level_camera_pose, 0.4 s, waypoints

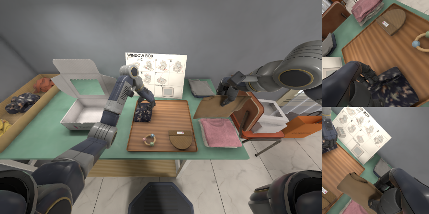R 240 312 306, 0 100 0, -14 0 99, 8, tips 15 32 124, 20 56 125, 4 54 125, -12 53 121, -28 53 110. L -99 512 447, -28 96 0, -96 -28 2, 40, tips 15 -19 124, 21 -74 125, 4 -75 125, -13 -75 122, -27 -77 109. Base. Head 0 49. Camera 586, 0 75 66, 100 0 0
R560578326500600500486500599008t500500500i500500500m500500500r500500500l500500500 L475628362472596500404472502040t500500500i500500500m500500500r500500500l500500500 B500500500 E500500

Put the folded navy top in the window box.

R560578326500600500486500599000t500518494i500488495m501494497l500501500 L484632362505600500400505501041i500501500
